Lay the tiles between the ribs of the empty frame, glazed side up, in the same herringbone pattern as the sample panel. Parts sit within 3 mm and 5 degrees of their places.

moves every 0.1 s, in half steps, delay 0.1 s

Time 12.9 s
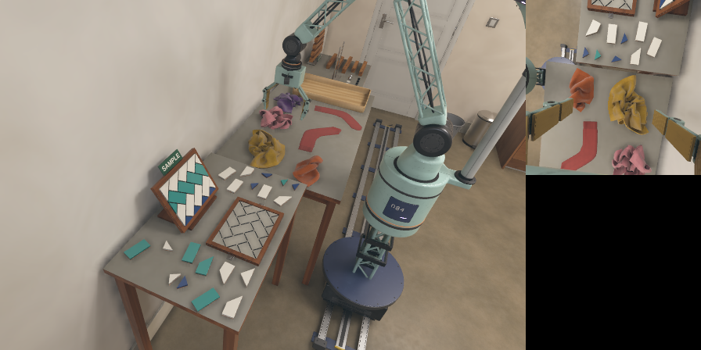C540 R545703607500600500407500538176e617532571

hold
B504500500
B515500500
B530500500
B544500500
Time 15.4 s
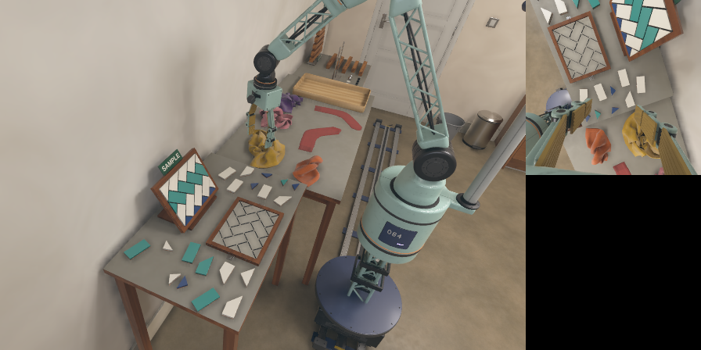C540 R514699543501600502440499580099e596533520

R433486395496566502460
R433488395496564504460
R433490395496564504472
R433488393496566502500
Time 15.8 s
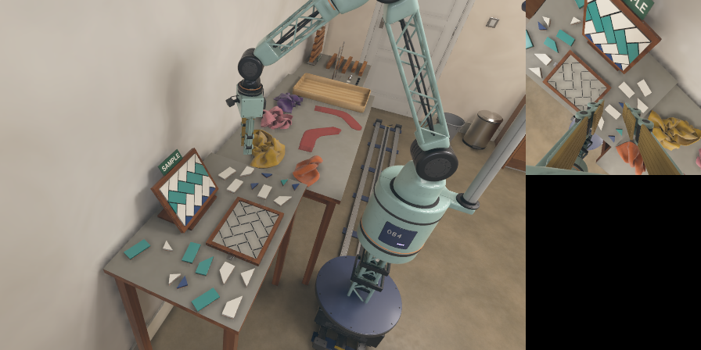C540 R500696522501600502483499599041e590535509

R435488399496564502500
R439492409496558502500
R453496426498546502500
R470498450498530502500
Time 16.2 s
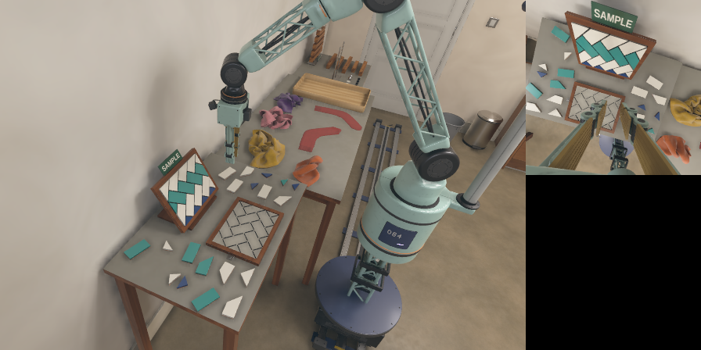C540 R488694501501600501527499596035e583539499

R484500474496516504500
hold
hold
hold
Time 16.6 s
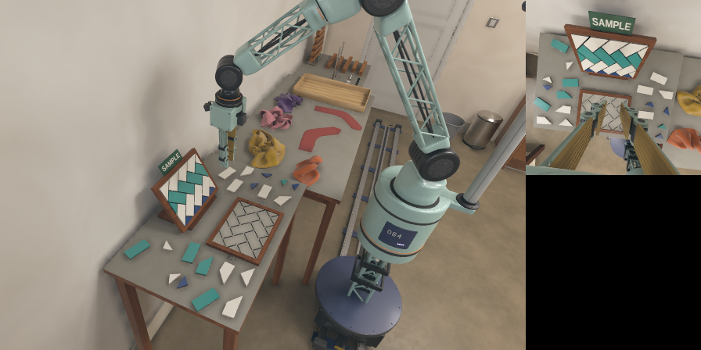C540 R485693496500600501537499593035e581541496

hold
hold
hold
R500502502
hold
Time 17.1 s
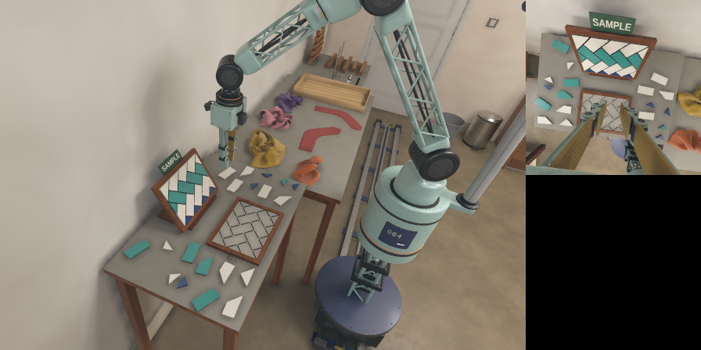C540 R485693496500600500537500593035e581540496

hold
hold
R510508512500498498503
R522518530500496498500
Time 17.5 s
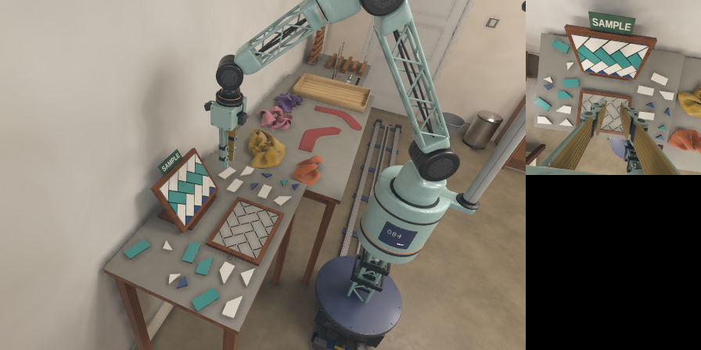C540 R485694497500600500537500593035e581540497

R541536560500492500500
R555550582500488500500
R567564595500486500500
R569570599500486500500
